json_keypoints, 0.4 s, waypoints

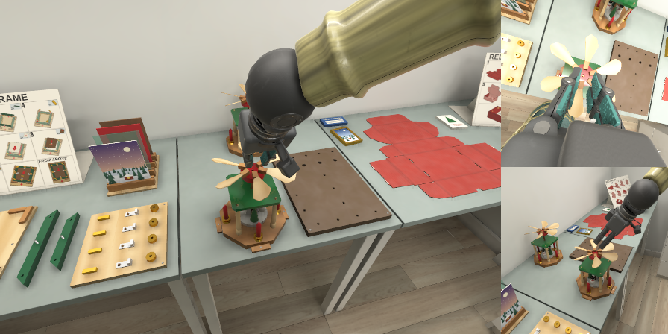R 528 72 265, 52 21 -83, 38 -92 1, 22. Camera 133 14 574, 74 13 -66, 17 -99 0
{"arm": {"points": [465.2, 47.0, 364.0, 519.6, 91.2, 264.3, 535.6, 52.5, 264.7]}}

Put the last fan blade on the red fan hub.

{"arm": {"points": [438.7, 35.5, 432.1, 479.6, 112.4, 332.2, 522.4, 8.8, 333.0]}}
